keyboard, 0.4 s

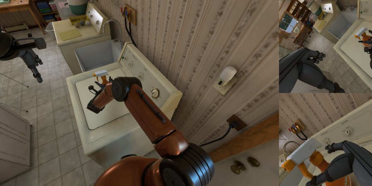R -246 596 597, -48 9 87, 88 8 48, 81, tips 13 -11 103, 20 89 104, 5 90 105, -8 34 56. L -336 272 318, 0 100 0, 48 0 -88, 81, tips 13 10 103, 18 -89 104, 3 -89 105, -11 -90 102. Camera 762, 0 78 63, 100 0 0

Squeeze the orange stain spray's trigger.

R> d27 r17 s49
